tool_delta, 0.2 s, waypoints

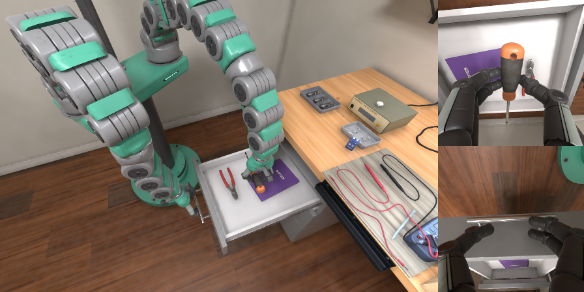R -133 787 345, 32 94 12, -35 0 94, 53, tips 0 -35 133, 12 34 134, -12 34 134. L 117 672 388, 0 100 1, -97 0 -23, 24, tips 0 20 144, 12 -22 146, -12 -21 146. Camera 841, -3 77 64, 100 4 0

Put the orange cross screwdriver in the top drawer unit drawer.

R500500500500500500501t500500500i500500500m500500500 L523526556500500501485t500473487i500527489m500524490
